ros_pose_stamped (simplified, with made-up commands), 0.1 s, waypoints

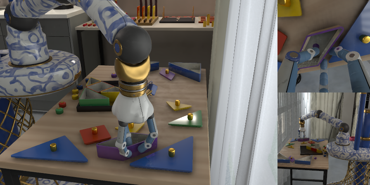R 541 -370 32, -6 6 -100, 65 -75 -9, 24, tips 0 -20 147, 17 10 147, -17 10 147. Base. Camera 679 -902 409, -20 90 -40, 98 20 -3
pose: {position: {x: 0.5411, y: -0.3702, z: 0.0320}, orientation: {x: -0.936, y: -0.350, z: 0.016, w: 0.040}}
gripper: {position: 0.0240}
thumb: {thumb_x: 0.0000, thumb_y: -0.0200, thumb_z: 0.1466}
index: {index_x: 0.0173, index_y: 0.0099, index_z: 0.1468}
middle: {middle_x: -0.0174, middle_y: 0.0101, middle_z: 0.1467}
base: {forward: 0.0000, left: 0.0000, turn_left: 0.000}

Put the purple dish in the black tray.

pose: {position: {x: 0.5411, y: -0.3707, z: 0.0324}, orientation: {x: -0.935, y: -0.352, z: 0.020, w: 0.041}}
gripper: {position: 0.0200}
thumb: {thumb_x: 0.0000, thumb_y: -0.0120, thumb_z: 0.1456}
index: {index_x: 0.0137, index_y: 0.0079, index_z: 0.1468}
middle: {middle_x: -0.0138, middle_y: 0.0081, middle_z: 0.1467}
base: {forward: 0.0000, left: 0.0003, turn_left: 0.000}
